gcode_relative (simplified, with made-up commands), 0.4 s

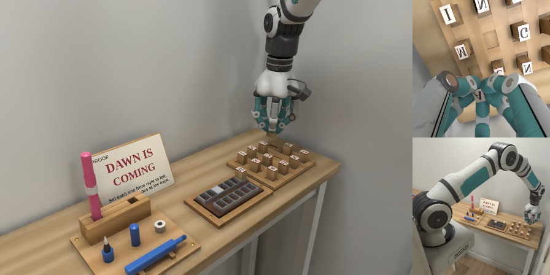R 695 -144 73, 0 0 -100, 84 54 0, 12, tips 0 -14 146, 11 -3 144, 7 9 144, -8 14 146, -15 -4 146. Base. Camera 118 361 420, 78 -43 -45, -47 -88 1

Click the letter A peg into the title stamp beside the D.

G91 G1 X-39.1 Y71.4 Z6.5 A-0.5 B0.2 C-1.3 S0.0
M100 (thumb) 0.0 2.0 -1.9
M100 (index) -1.6 0.6 -0.8
M100 (middle) -1.5 -0.6 -0.7
M100 (ring) 0.0 -2.6 -1.7
M100 (little) 2.1 0.0 -1.5
